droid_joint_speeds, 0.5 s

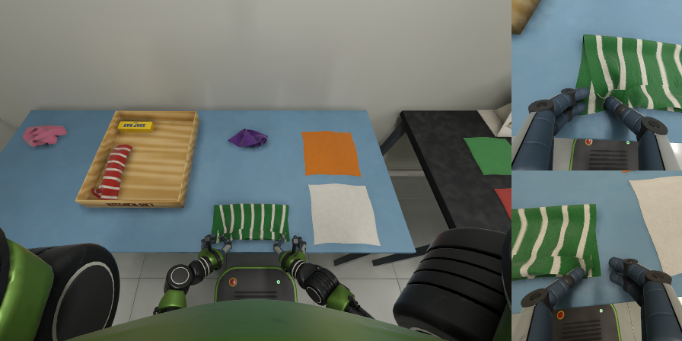R joints -44 -48 115 15 -12 105, 270 -130 23, 70 -5 -72, -3 -100 4, 34, tips 0 -26 146, 12 25 146, -12 25 147. L joints 6 -48 114 68 -51 28, 277 145 23, 70 -4 -72, -2 -100 4, 23, tips 0 20 145, 12 -18 146, -12 -22 146. Torso joints 691. Base. Head 0 60. Camera 96 -1 880, 50 0 -87, 0 -100 0

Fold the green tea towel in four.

[0.19, -0.01, 0.10, 0.37, -0.32, -0.31, 0.73, 0.000, 0.000, 0.000, 0.000, 0.000, 0.000, 0.000, 0.000, 0.000, -0.09, -0.01, 0.10, -0.22, -0.06, 0.39, 0.81, 0.000, 0.000, 0.000, 0.000, 0.000, 0.000, 0.000, 0.000, 0.000, -0.001, 0.000, 0.000, 0.000, 0.00, 0.00]
